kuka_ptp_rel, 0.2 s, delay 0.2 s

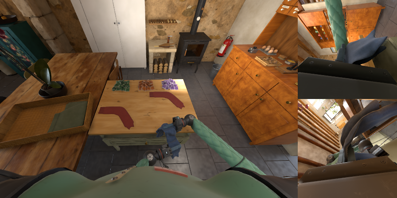R joints -3 40 -28 110 124 -75 21, 439 -120 910, -32 95 0, -40 -13 -91, 4. L joints -25 9 -38 116 81 -31 162, 330 -204 870, 35 -94 0, 30 11 -95, 14. Torso joints 855. Base. Head 0 50. Camera 131 -4 1609, 64 0 -77, 0 -100 0

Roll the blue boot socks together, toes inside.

R: PTP_REL {A1 0.38, A2 -0.15, A3 -0.06, A4 -0.13, A5 -0.01, A6 -0.03, A7 0.27}
R: GRIP(1.0)
L: GRIP(19.1)
